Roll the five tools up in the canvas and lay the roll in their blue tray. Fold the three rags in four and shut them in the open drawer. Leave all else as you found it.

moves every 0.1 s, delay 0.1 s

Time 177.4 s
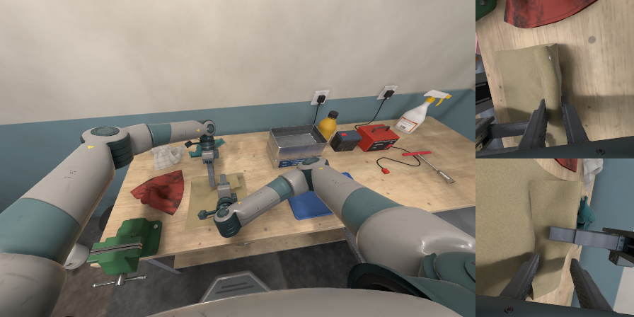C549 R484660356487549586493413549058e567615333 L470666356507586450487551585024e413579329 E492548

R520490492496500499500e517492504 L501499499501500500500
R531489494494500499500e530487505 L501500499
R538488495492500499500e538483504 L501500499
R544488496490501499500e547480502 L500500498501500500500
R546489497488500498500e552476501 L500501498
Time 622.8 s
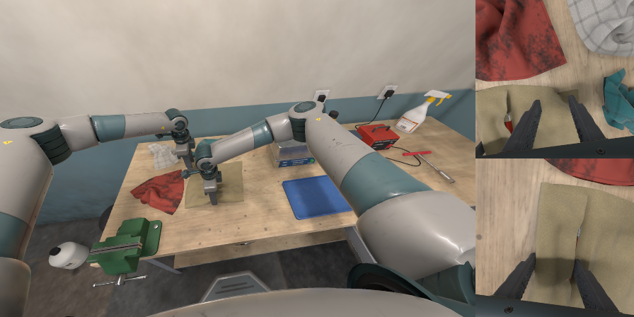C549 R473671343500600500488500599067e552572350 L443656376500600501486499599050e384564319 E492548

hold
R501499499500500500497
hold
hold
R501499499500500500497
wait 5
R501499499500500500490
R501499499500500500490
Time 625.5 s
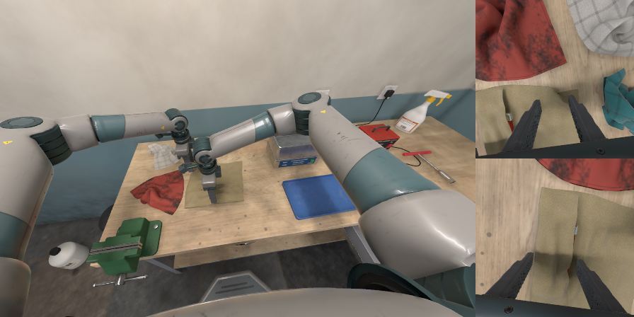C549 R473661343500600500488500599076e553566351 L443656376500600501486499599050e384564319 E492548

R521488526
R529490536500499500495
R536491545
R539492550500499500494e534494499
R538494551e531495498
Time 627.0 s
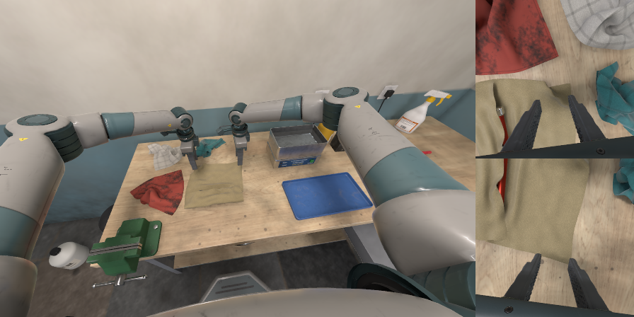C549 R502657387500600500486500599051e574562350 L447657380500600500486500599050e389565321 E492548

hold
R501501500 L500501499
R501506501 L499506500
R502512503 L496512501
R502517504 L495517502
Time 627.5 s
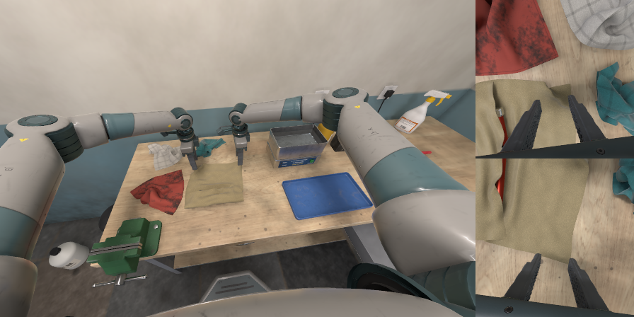C549 R502658388500600500486500599051e574563350 L446658380500600501486499599050e389565322 E492548

R502521505 L494521502
R502522504 L496522501
R501523502 L498523500
R501522500 L499522499
R501518499 L500518499
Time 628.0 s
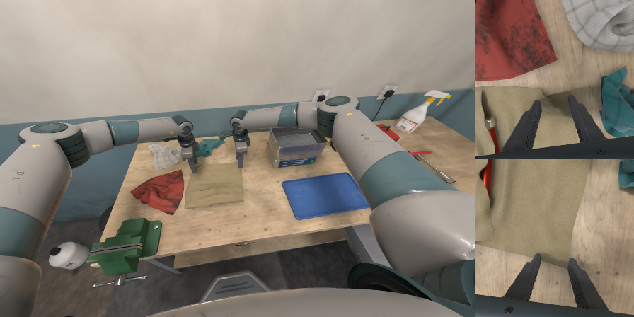C549 R503667390500600500486500599051e572568350 L445667381500600500486500599050e390570321 E492548

R501511499 L500511499
hold
hold
hold
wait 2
R500501499 L501500499
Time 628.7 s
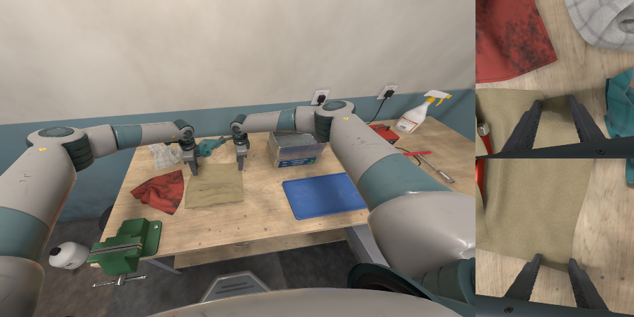C549 R503671390500600500486500599051e572572349 L445671381500600501486499599050e391573321 E492548

R500502499 L500502499
R500503499 L500503499
R500503499 L500504499
R501504499 L500504499
R501504499500500500492 L500504499500500500492
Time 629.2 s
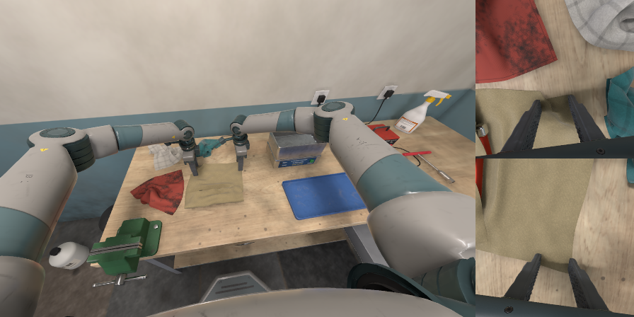C549 R503672390500600500486500599051e571572349 L445672382500600501486499599050e391574322 E492548

R501503498 L500503498
R501503497500500500496 L500503497500500500497
R501503496 L501503496
R501503495500500500495 L501503495500500500495
R501503494
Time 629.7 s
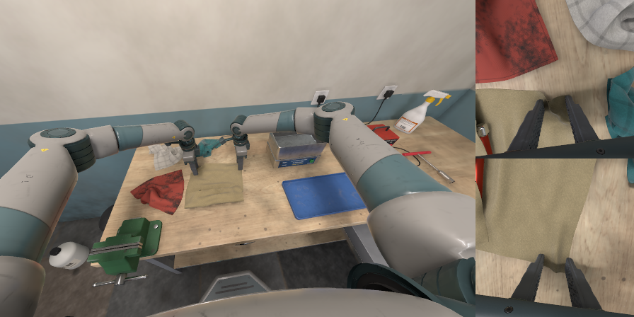C549 R503672390500600500486500599035e571573350 L445672381500600500486500599035e392574322 E492548

R501503494500500500496 L500503495500500500495
R501503494 L500503494
R501503494500500500496 L500503494500500500496
R502503494 L500503494
R502502494499500500495 L500503494500500500496
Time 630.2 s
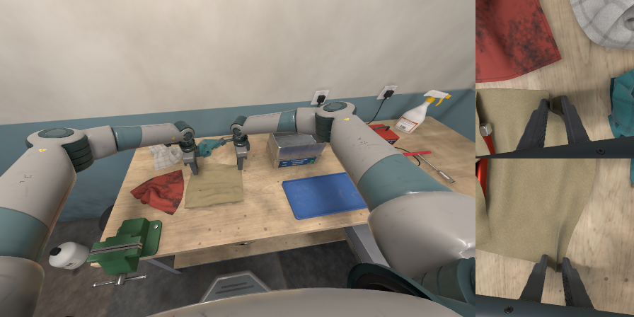C549 R503672388499600501486499599026e572573350 L445672380500600501486499599026e391574321 E492548

R502503494 L501503494
R501503494500500500496 L501503494500500500495
R501503494 L500503494
R501503494500500500495 L500503495500500500496
R501503494 L500503494
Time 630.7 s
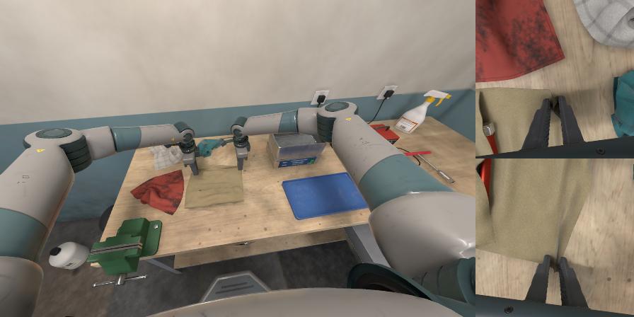C549 R503672387499600501486499599013e573572349 L445672378500600501486499599013e390574321 E492548

R501503494499500499497 L500503494500500500496
R501503494 L500503494
R501503494500500499495 L500503494499500500495
R501503494500500500495
hold
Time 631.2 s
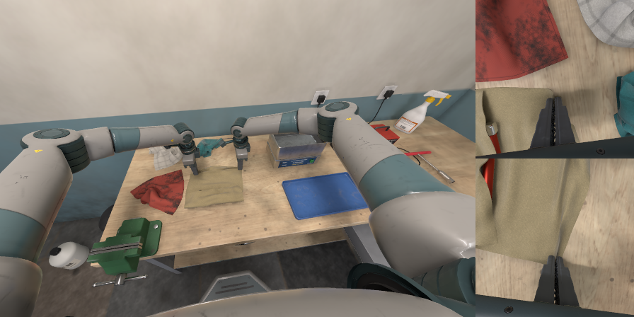C549 R503672386500600501486499599003e574572349 L445672377500600501486499599003e389574321 E492548

hold
L500503497500500500500
hold
hold
hold
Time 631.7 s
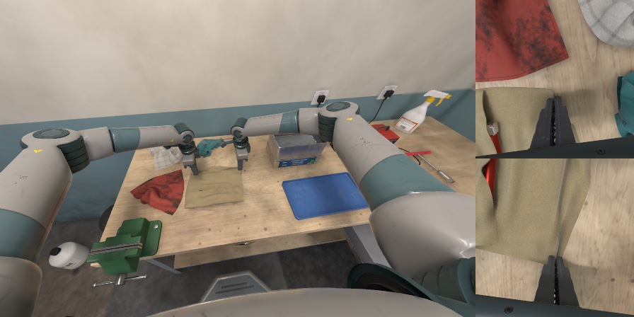C549 R503672385500600501486499599003e574572349 L445672377500600501486499599003e389574320 E492548

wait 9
L500504498
hold
L500503498
R501504498
hold
R501503498
hold
hold
hold
hold
hold
hold
hold
hold
R501504498
hold
R501503498
hold
L500504498
hold
L500503498
hold
hold
hold
hold
hold
hold
hold
R501504498
hold
R501503498
hold
hold
L500504498
hold
L500503498
hold
hold
hold
hold
R501498496 L500498496
R501493494 L499492494
R500485492 L499485492499500500500
R500478491 L499478491
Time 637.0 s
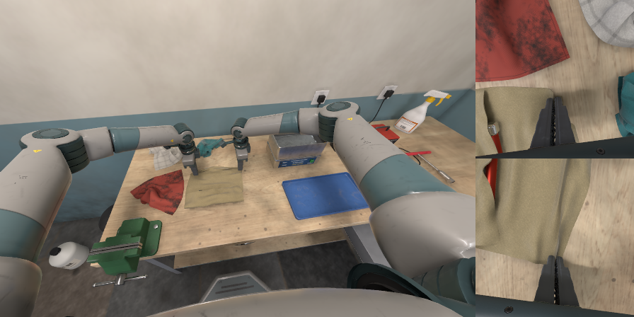C549 R504672384500600500486500599003e575572349 L445672376500600501486499599003e388573320 E492548

R499475490 L500475489
R499475489499500500500 L500475488
R499477489 L500476489
R499478489 L500478489
R500480488500500499500 L500480487
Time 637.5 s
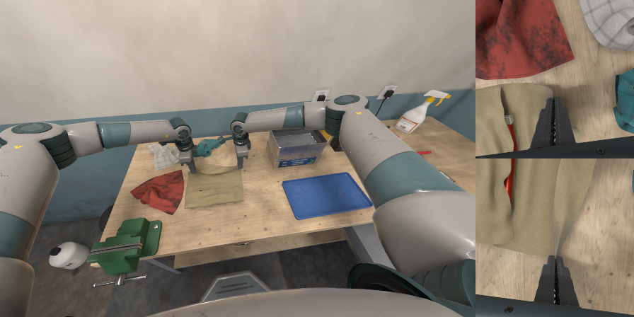C549 R503663381500600500486500599003e578567349 L445663372500600501486499599003e384568319 E492548

R501480486501500500500 L500480486500500500500
R501479484502500500500 L500480484501500500500
R501480483503500500500e506485500 L500480483502500500500
R500481482503500500500 L501481482503500500500
R500483481504500500500 L501482481504500501500
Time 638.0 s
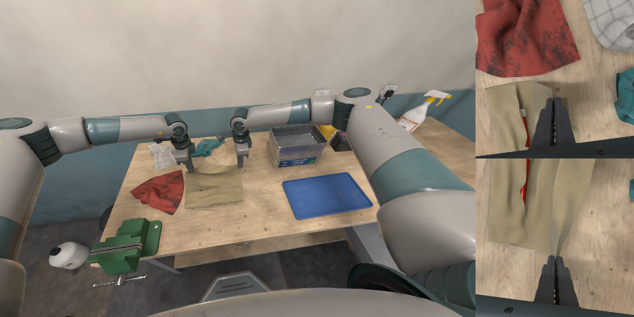C549 R503654375500600502486498599003e581561349 L445654367500600502486498599003e380563316 E492548

R501485480503500501500 L501485480504500501500
R501487480504500501500 L501487480504500501500
R502490480504500501500 L502490480504501500500
R501493479504499501500 L502492479504501500500
R501494478504500500500 L501494478504500501500
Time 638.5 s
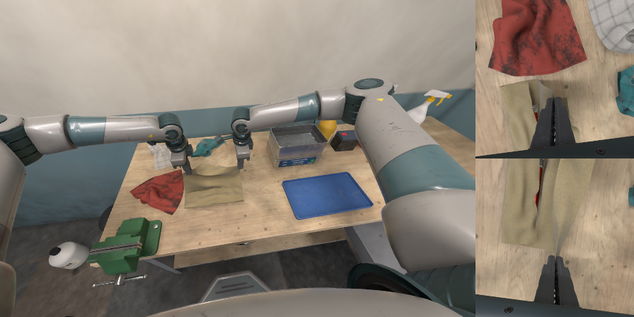C549 R503648368499600508486492599003e584556348 L445648359499600508486492599003e375559313 E492548

R501495477504500500500 L501495477504500501500e492496494
R501495476505500500500 L501496476505500501500e493497494
R502496476506500501500 L501496476506500501500e493498494
R502496475506500501500 L502497475506500501500e493501494
R502498475506500501500 L502498475506500501500e494501495
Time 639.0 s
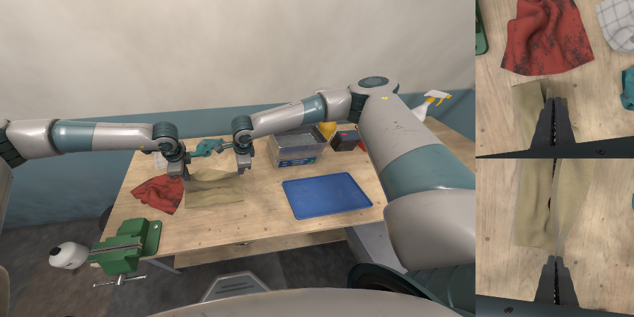C549 R504647359498599515486485598003e586555348 L446647350498599515486485598003e371558310 E492548

R502498476506500501500 L502497476506500501500
R502499476506500501500 L502498477506500501500
R502502476506500501500 L502501477506500501500
R502504476506500501500 L503504477506500501500
R502509477506500501500 L502509476507500501500
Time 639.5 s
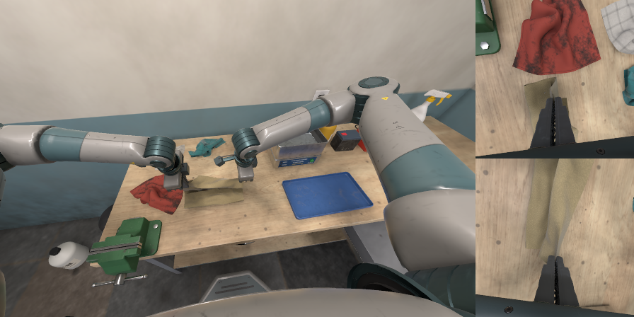C549 R504646349497597524486476596003e586555348 L446645341497597523486476596003e368558308 E492548

R502512477507500501500 L503513476507500501500
R503516478507500501500e491516502 L502516477507500501500
R502516479507500501500e489517502 L503516479507500501500
R502515482506500501500e489517501 L502514482506500501500
R501512485504500500500e491516501 L502512485504500501500
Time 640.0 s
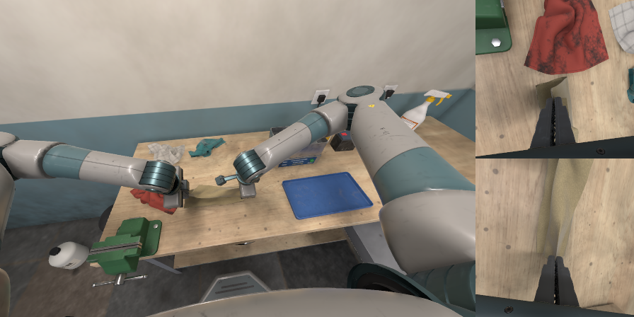C549 R505651340495594533487467593003e583561349 L447651332496594533487467593003e368566307 E492548

R502507490 L501507491503500501500
R501503495501500500500
hold
hold
hold
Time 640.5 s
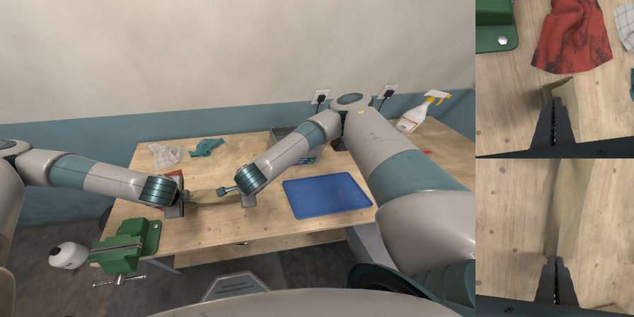C549 R505654337495593536487463592003e580566349 L447654328495593537487463592003e369571307 E492548

R500503497 L501503497499500500500
R501507495499500500500 L501507495
R501511493498500500500 L501511493497500500500
R501513492497500500500 L501513492497500499500
R501515492496500499500 L501514492496500499500
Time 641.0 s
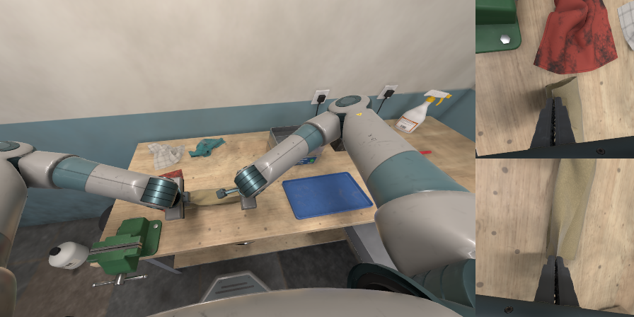C549 R505657336495594535487465593003e580567349 L448657327495594535487465593003e370572307 E492548

R501515492495500499500 L501515492496500499500
R501514493494500499500 L501514493494500499500e500503499
R501514493492500499500 L501514493492500499500
R501514494490500499500 L500513494490500499500
R501513495489500499500 L501513494489500498500
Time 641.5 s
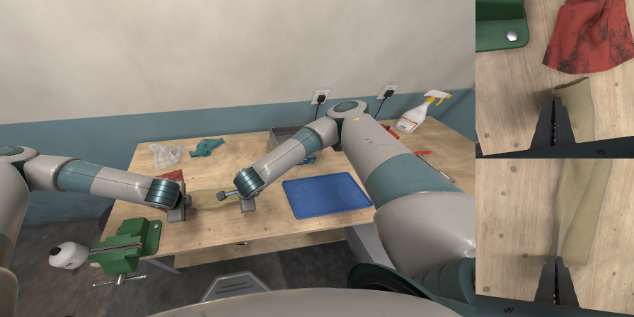C549 R506663333497596527486473595003e581571348 L448663325496596527487473595003e369575306 E492548

R501511496489500499500 L500511495489500498500
R501509496491500499500 L500509496490500498500
R501505497494500499500
hold
hold
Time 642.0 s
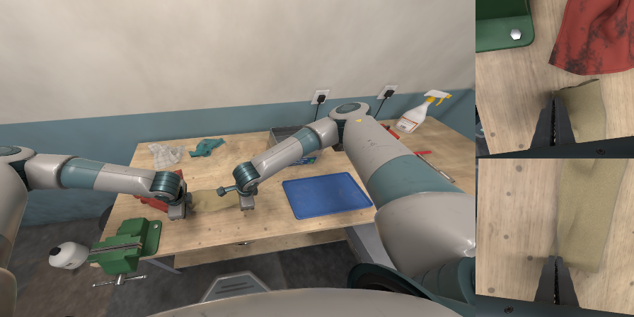C549 R506668331498599514486486598003e582572348 L448667323498599514486486598003e369574306 E492548

R500499499
hold
hold
hold
R500499501498500500508 L500499501498500500510
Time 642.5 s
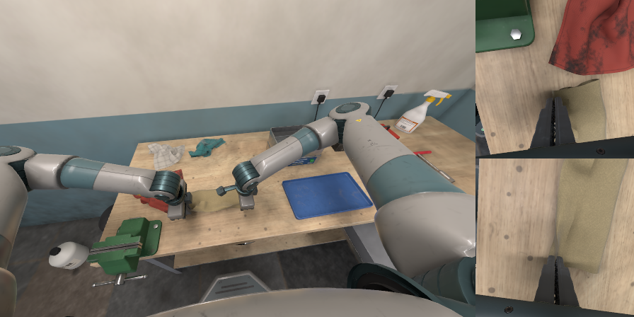C549 R506668332498599514486486598003e582572348 L448667323499599514486486598003e369574306 E492548

R500499503497500500519 L500499503497500500519
R500499506496500499500 L499499506496500500500
R500499508495500499510 L499499508495500500510
R499499509494500499500 L498499509494500499500e502490504
R499498509494500499511 L498498509494500499511e502490504
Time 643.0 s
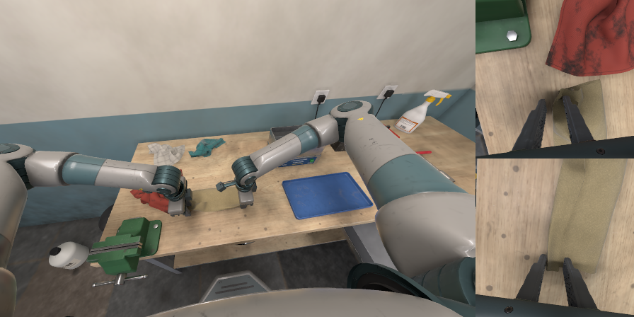C549 R505668334499600509486491599032e583571348 L447667325498600509486491599032e369573306 E492548

R499498509494500500500 L498498509494500499500
R499498508495500500511 L499498508495500499511
R499498506496500500500 L499498506496500499500
R499499503497500500500 L499499504497500500500
R500499500 L500499500
